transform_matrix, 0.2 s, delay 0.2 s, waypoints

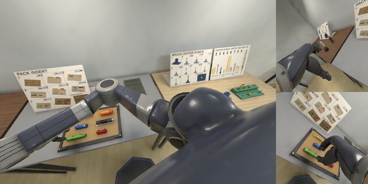R 448 136 140, 0 0 -100, 90 -44 0, 26, tips 15 26 125, 23 67 125, 6 67 125, -10 40 66, -21 39 58. L 484 427 254, 33 18 -93, -82 -43 -37, 96, tips 15 12 123, 21 -106 124, 4 -106 125, -13 -107 122, -28 -104 102. Base. Head -40 48. Camera 94 -49 626, 51 -43 -74, -64 -77 0
right matrix: 0.439 0.899 -0.003 0.448 0.899 -0.439 0.000 0.136 -0.001 -0.003 -1.000 0.140; gripper: 0.026; thumb: 0.015 0.026 0.125; index: 0.023 0.067 0.125; middle: 0.006 0.067 0.125; ring: -0.010 0.040 0.066; little: -0.021 0.039 0.058
left matrix: 0.469 -0.820 0.328 0.484 -0.883 -0.435 0.177 0.427 -0.002 -0.372 -0.928 0.254; gripper: 0.096; thumb: 0.015 0.012 0.123; index: 0.021 -0.106 0.124; middle: 0.004 -0.106 0.125; ring: -0.013 -0.107 0.122; little: -0.028 -0.104 0.102
base: 0.000 0.000 0.000
head: -0.697 0.837

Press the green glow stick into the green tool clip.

right matrix: 0.438 0.899 -0.004 0.440 0.899 -0.438 -0.001 0.141 -0.003 -0.004 -1.000 0.143; gripper: 0.027; thumb: 0.015 0.027 0.125; middle: 0.006 0.068 0.125; little: -0.021 0.039 0.059
left matrix: 0.469 -0.821 0.326 0.484 -0.883 -0.435 0.175 0.427 -0.002 -0.370 -0.929 0.254
head: -0.690 0.834
